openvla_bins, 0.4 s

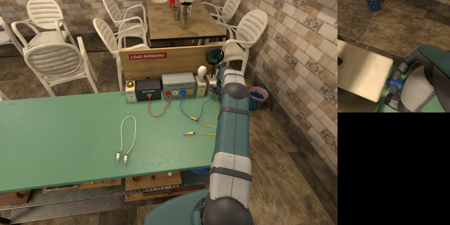R 286 -136 1091, -52 21 83, 83 33 44, 1, tips 15 35 106, 18 57 108, 7 45 62. Base. Head -15 49. Camera 769, 0 -66 -75

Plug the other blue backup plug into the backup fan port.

129 129 126 128 128 128 29 125 109 135 124 147 135 128 128 130 128 128 128 128 128
